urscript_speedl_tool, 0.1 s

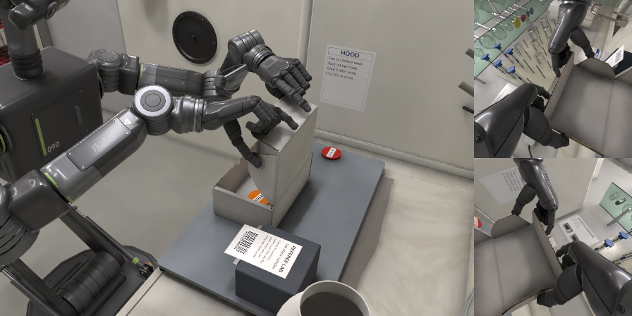R 66 406 599, 72 63 -29, 69 -61 38, 56, tips 16 -2 124, 15 95 126, 6 44 74, -10 40 66, -21 39 60. L 132 406 718, 62 62 -47, -2 62 79, 55, tips 16 1 125, 15 -94 125, 6 -43 75, -10 -40 66, -21 -39 59. Base. Camera 1542, 0 59 81, 100 1 0

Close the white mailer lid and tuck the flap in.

speedl(in_tool([0.000, -0.006, -0.001, 0.01, -0.03, -0.02]), a=5) # right
rq_move(116) # right
set_thumb([-0.018, 0.011, -0.002]) # right
set_index([0.000, 0.000, 0.000]) # right
set_middle([0.000, 0.000, 0.000]) # right
set_ring([0.000, 0.000, 0.000]) # right
set_little([0.000, 0.000, 0.000]) # right
speedl(in_tool([0.000, 0.000, 0.000, 0.00, 0.00, 0.00]), a=5) # left
rq_move(117) # left
set_thumb([-0.017, -0.004, -0.007]) # left
set_index([0.000, 0.000, 0.000]) # left
set_middle([0.000, 0.000, 0.000]) # left
set_ring([0.000, 0.000, 0.000]) # left
set_little([0.000, 0.000, 0.000]) # left
set_base([0.000, 0.000, 0.00])
